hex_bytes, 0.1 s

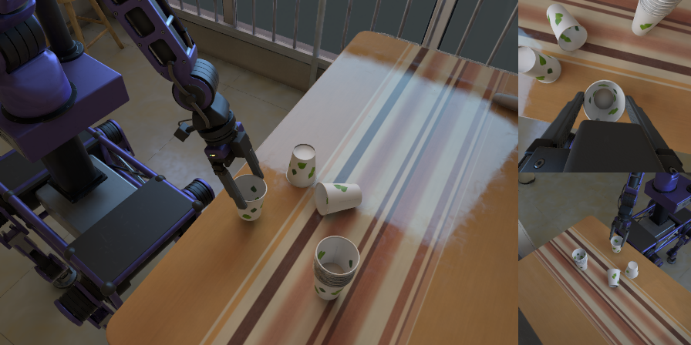R -19 630 481, 34 93 -15, -41 0 -91, 69. Camera 732, 0 77 64, 100 0 0

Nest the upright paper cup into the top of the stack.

8FD8407407EC802833272
